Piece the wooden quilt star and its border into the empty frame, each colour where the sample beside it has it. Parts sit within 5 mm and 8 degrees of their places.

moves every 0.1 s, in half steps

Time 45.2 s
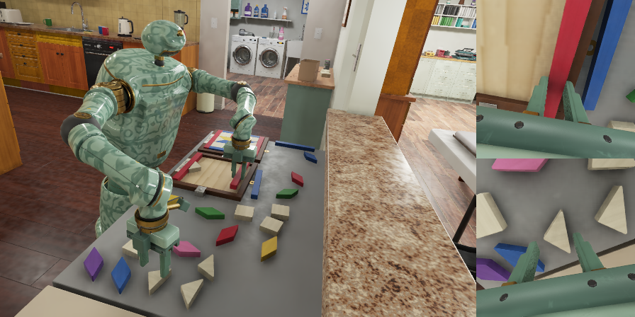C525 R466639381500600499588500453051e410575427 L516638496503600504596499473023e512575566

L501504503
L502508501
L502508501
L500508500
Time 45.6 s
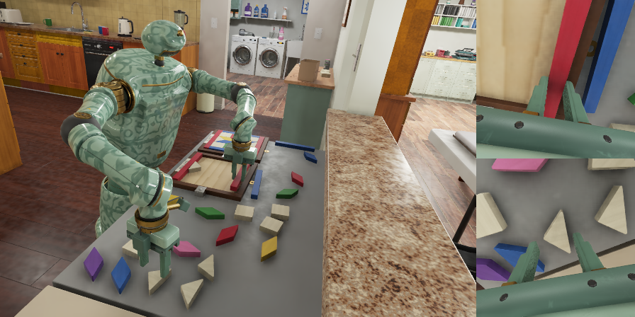C525 R466639381500600499588500453051e410575427 L516639496503600504596499473023e512577566

L499508502
L499508502
L499506497
L498502495
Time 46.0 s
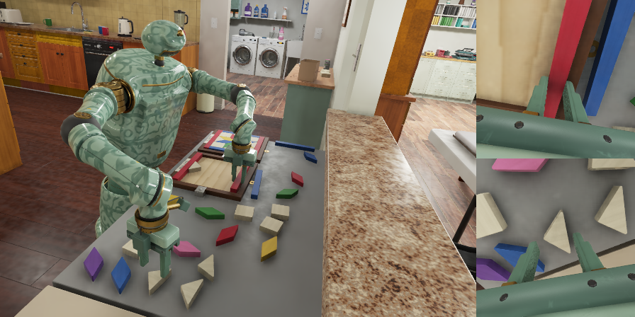C525 R466639381500600499588500453051e410575427 L516641496503600504596499473023e512578565

L497500497498500499500
L498502499494500499500
L500506500495500502500
L502508501
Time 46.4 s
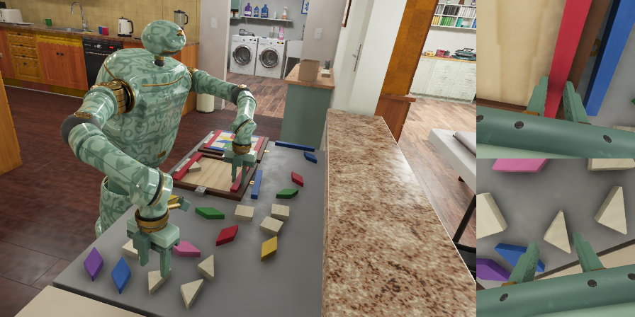C525 R467639381500600499588500453051e410575427 L516643495502600501596499473023e513579566

L504506502500500500500
L503502503498500499500
L501500503
hold
